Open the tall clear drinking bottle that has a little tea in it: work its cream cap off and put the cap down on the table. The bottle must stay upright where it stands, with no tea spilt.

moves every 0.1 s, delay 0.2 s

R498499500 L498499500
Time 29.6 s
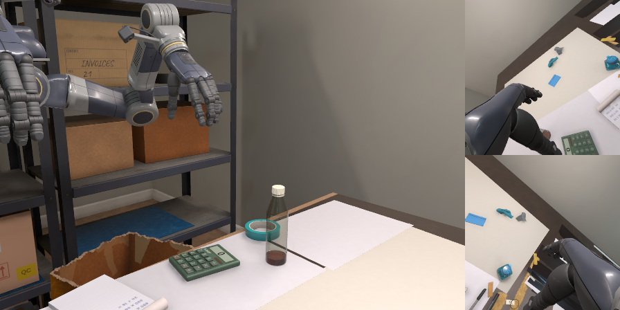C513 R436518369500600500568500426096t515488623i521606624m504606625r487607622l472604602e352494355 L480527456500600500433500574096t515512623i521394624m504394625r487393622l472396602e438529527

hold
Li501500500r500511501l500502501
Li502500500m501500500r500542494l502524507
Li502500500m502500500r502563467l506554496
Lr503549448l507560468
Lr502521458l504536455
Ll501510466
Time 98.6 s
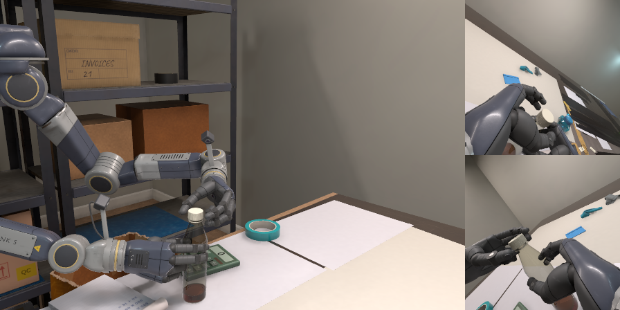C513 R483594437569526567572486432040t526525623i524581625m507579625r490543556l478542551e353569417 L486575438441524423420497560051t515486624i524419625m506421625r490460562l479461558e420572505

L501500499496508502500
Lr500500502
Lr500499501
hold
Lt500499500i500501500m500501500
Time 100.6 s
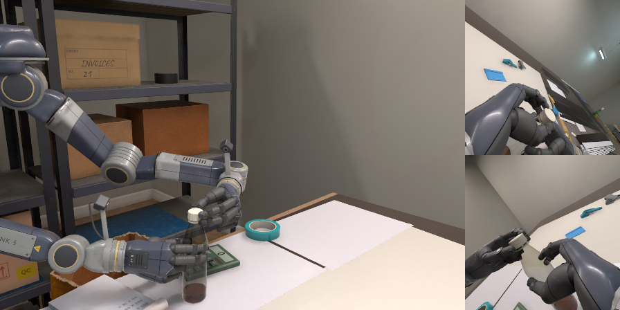C513 R483594437569526567572486431040t526525623i524581625m507579625r490543556l478542551e353569417 L486576438427515434433500574021t517470623i526432625m508436624r490459559l479460553e431565501

Lt504459479i495523492m498517492
Lt501487496i498507498m499505498r500500501l500501501
Lt500501500i500499500m500499500r500501501
L499498499t500502500i501498500m500498500
Lt500502500i501497500m501497500
Lt500503499i500496500m500496500r500500501
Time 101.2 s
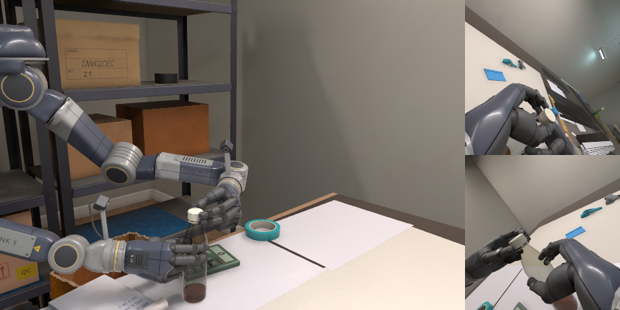C513 R483594437569526567572486432040t526525623i524581625m507579625r490543556l478542551e353569417 L486576438427515434433500574024t517473624i525431625m507435624r490459558l478460552e431565501

Lt499513500i499489500m500486501r500500503l501501502
Lt499513500i498492500m499487501r500500504l501502503
Lt499508501i498497500m499494501r500501503l501501505
Lt499501500r500501503
L500498500t500503500i500496500m499496500r500500502l500500503
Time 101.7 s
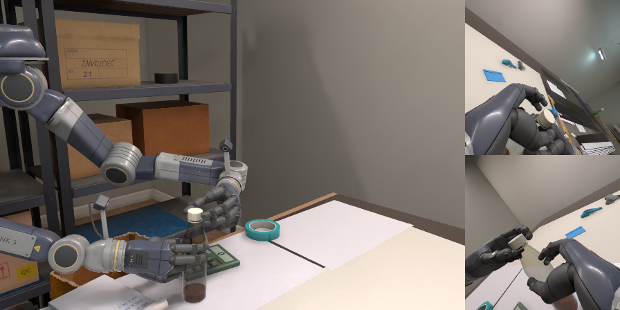C513 R483594437569526567572486432040t526525623i524581625m507579625r490543556l478542551e353569417 L486575438427515433433501574048t516485624i525421625m507422625r490460561l479461555e430565501

L499488500499500501500t500505500i500493500m500493500r500500502
L499476500498500503500m500494500r500500502
L497468500497500504500e498499506
L492465500496500504500e495502507
L482470499496500504500e485510506
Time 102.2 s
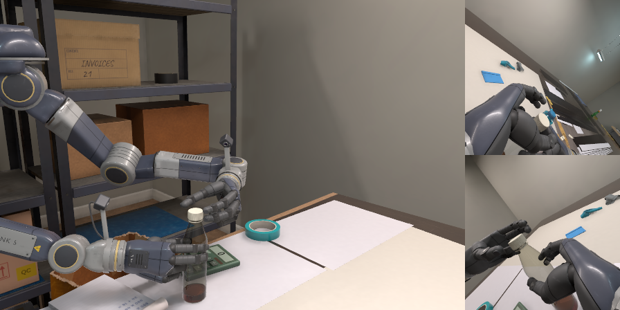C513 R483594437569526567571486432040t526525623i524581625m507578625r490543556l478542551e353569417 L486570437427512433433500574061t515491624i524415625m507415625r491460565l479462559e430565502

L473479498496500504500e478517504
L471489497497500503500e476518501
L476496498497500503500e479515499
L486499499l500499501
hold
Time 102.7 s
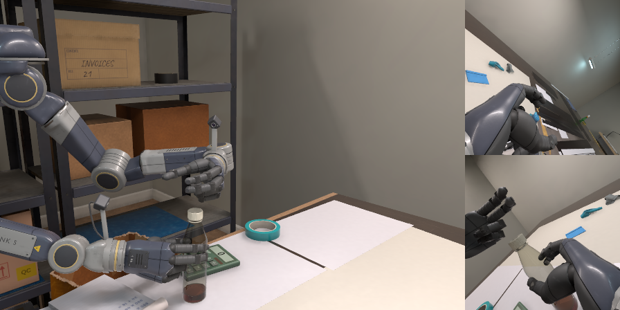C513 R483594437569526567572486432040t526525623i524581625m507579625r490543556l478542551e353569417 L476556437426503432432500574062t515491624i524415625m507415625r490460565l479462559e422571505

hold
hold
Li500499500
Lt519495501i500488499m500495501r500500502
Lt544468494i501472493m500476501r499499520l501502506
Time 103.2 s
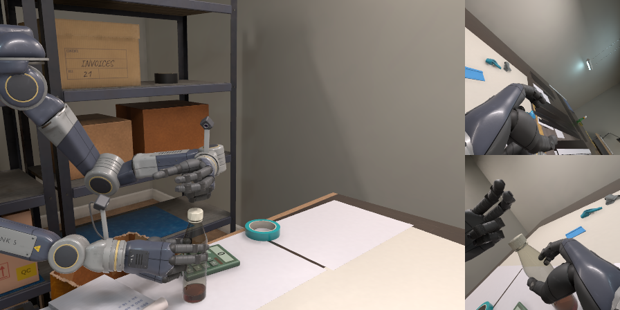C513 R483594437569526567571486432040t526525623i524581625m507578625r490543556l478542551e353569417 L473556436426500432432500574062t515492624i524415625m507415625r490460566l479461560e418574504

Lt552444477i502456482m499453492r496470550l496492530
Lt532428460i502462480m498447481r493417543l486454543
Lt498434457i502473480m498461478r493400507l479422519
Lt484459471r496429480l485433496
Lt486484489m499493493r499474482l492466484
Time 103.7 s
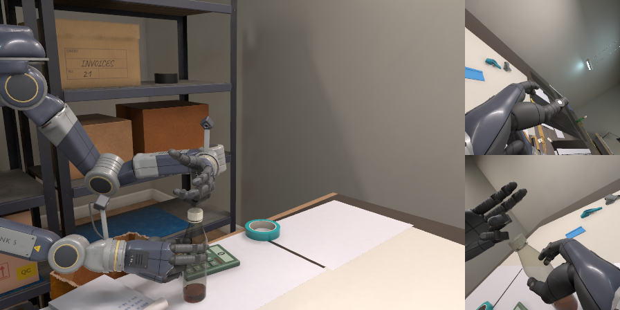C513 R483594437569526567572486432040t526525623i524581625m507578625r490543556l478542551e353569417 L472556436426500433433500574055t574438603i526370610m506367618r486427619l474450594e418574504

Lt495496498i499508506m500502502l499489491
Lt501501502i497531515m500522513r501511508l501500500
Lt503504504i497550509m500549515r503535515l506518509
Lt504506504i498547498m500557503r504553508l508538509
Lt504504502i499526494r503545498l507539500
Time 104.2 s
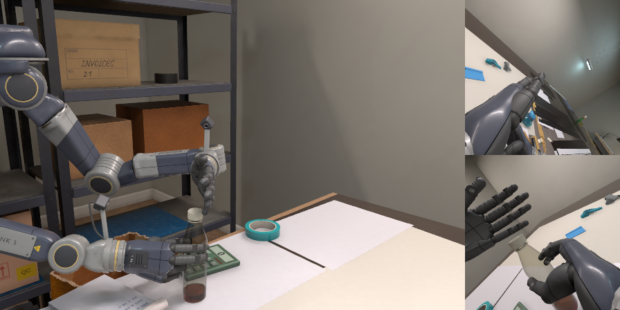C513 R483594437569526567571486432040t526525623i524581625m507578625r490543556l478542551e353569417 L473556436426500433433500574020t560399575i526372608m504356610r483361602l458381589e418574504

Li499509496r501527491l505528493
Lt501501501i500503498m500506496
Li500502498l501505497
L500500499
L501500496
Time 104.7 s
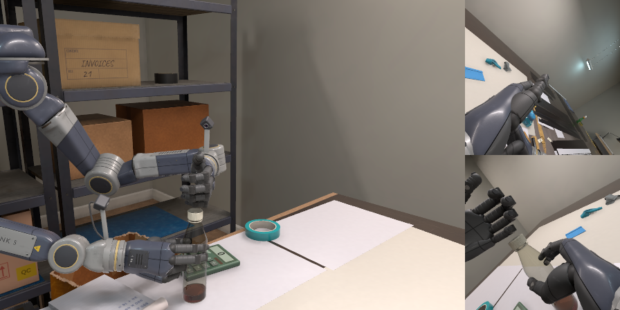C513 R483594437569526567571486432040t526525623i524581625m507578625r490543556l478542551e353569417 L472556436426500433433500574000t565404579i523418606m505414613r486421606l468430592e418574504

L503500493
L504500489
L505502487
L504507489
L502511494
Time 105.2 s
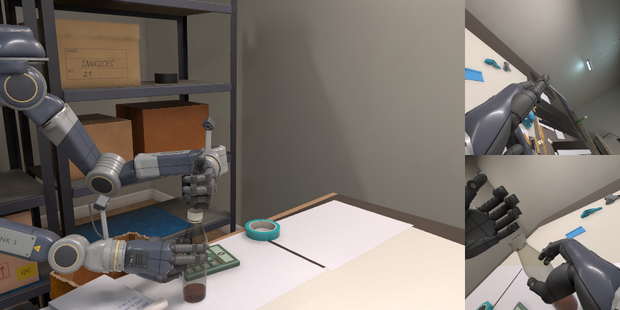C513 R483594437569526567571486432040t526525623i524581625m507578625r490543556l478542551e353569417 L474556434426500433433500574000t565404580i523419605m505416611r486422606l469431591e420573503

L501513497
L500513499
L499512500
L499510500
L499508500
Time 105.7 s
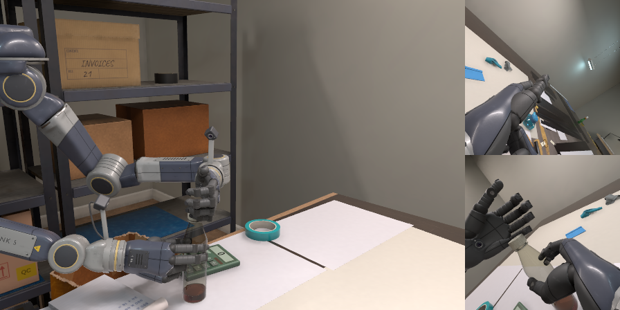C513 R483594437569526567571486432040t526525623i524581625m507578625r490543556l478542551e353569417 L475562430426500433433500574000t565404580i523419605m505416611r486422606l469431591e421573501

L500506500
L500503500
hold
hold
L497499499i500508495m500509495r501508495l501507495
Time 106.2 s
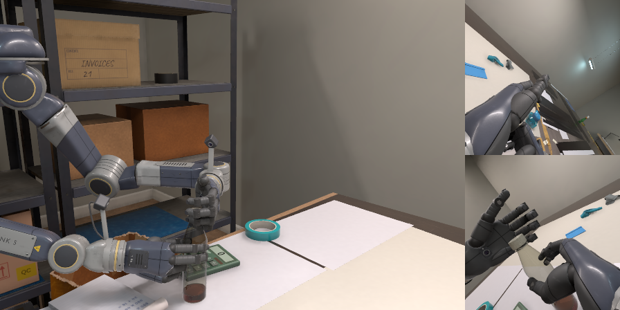C513 R483594437569526567571486432040t526525623i524581625m507578625r490543556l478542551e353569417 L475566430426500433433500574000t565404580i523419605m505416611r486422606l469431591e420574501

L496499499t499500500i500506495m500507495r501507495l500505496
L495500499t498499500i500506496m500507496r501506496l500505497
L496500499t497499499i499506497m500507496r500506497l500504498
Lt496498499i499506496m500507496r500506496l501504498
L499500500t496498499i500506496m500507496r500506496l501504497
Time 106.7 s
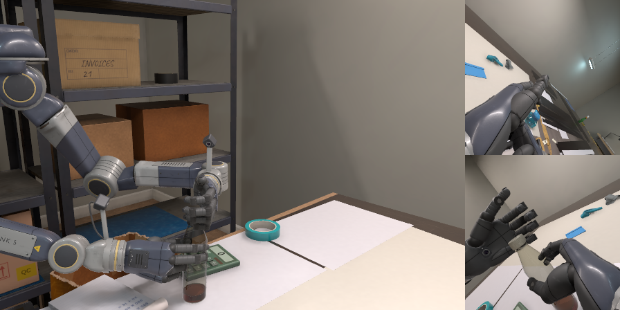C513 R483594437569526567572486432040t526525623i524581625m507578625r490543556l478542551e353569417 L474566430426500433433501574000t564404580i523426600m505423606r487429601l469437587e419574500

Lt495498499r500503498
Lt495498499i500502498m500503498r500502499l500501499
Li500504497m500504496r500504497l500503498
Lt498499499i500502498m500503498r500502498l500501499
Li500504497m500504496r500504497l500503498
